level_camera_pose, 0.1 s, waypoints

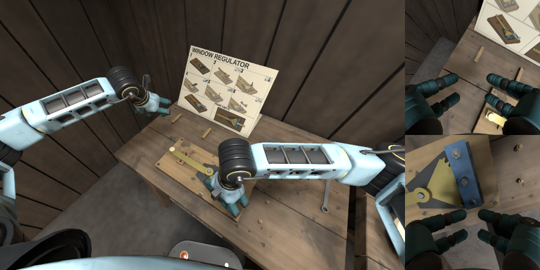R 65 487 153, 0 100 0, 64 0 -77, 15, tips 19 -16 109, 19 16 109, -19 16 109, -19 -16 109. L -178 424 468, 12 87 48, 99 -8 -11, 40, tips 19 28 112, 19 -28 112, -19 -28 112, -19 28 112. Base. Camera 1369, 0 77 63, 100 0 0
R516622288500600500564500423015t500500500i500500500m500500500r500500500 L455606367512587548599492489040t500500500i500500500m500500500r500500500 B500500500

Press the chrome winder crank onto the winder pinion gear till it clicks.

R516610288500600500564499423015t500501500i500501500m500499500 Lt500501500m500499500
